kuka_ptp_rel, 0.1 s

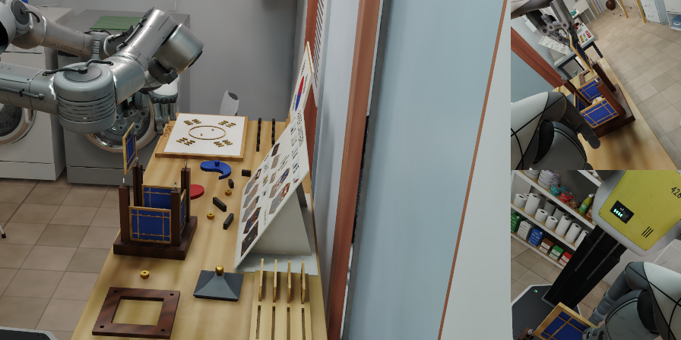R joints 81 30 -61 100 129 -101 -86, 461 4 283, -6 0 -100, -100 1 6, 0, tips 17 41 134, 18 58 135, 7 48 68, -11 47 60. L joints 23 62 -18 131 90 -77 -25, 481 250 202, 0 0 -100, -17 98 0, 17, tips 15 -27 134, 16 -75 136, 7 -46 80, -11 -44 71. Torso joints 758. Base. Camera 848 -1397 842, -6 91 -41, 100 9 4

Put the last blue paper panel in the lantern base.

R: PTP_REL {A1 -0.69, A2 0.15, A3 -0.02, A4 0.19, A5 -0.51, A6 0.80, A7 0.17}
L: GRIP(17.2)
